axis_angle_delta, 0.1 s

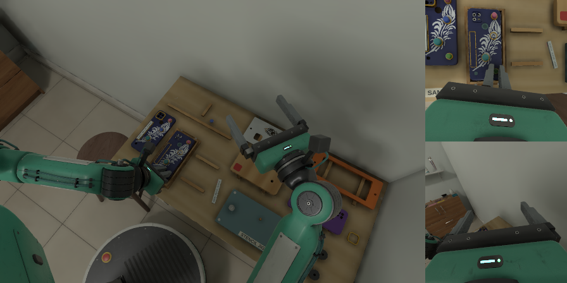R 585 116 347, 14 99 -7, 99 -15 -4, 110. L 360 222 36, 50 12 -86, 25 -97 1, 12. Base. Camera 365 -61 804, 21 34 -91, 84 -55 -1

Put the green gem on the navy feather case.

right position: 0.0 0.0 0.0; rotation: 0.54 -0.84 0.04 0.1
left position: 0.0 0.1 -0.1; rotation: 0.27 -0.95 0.14 0.1; gripper: 2.5
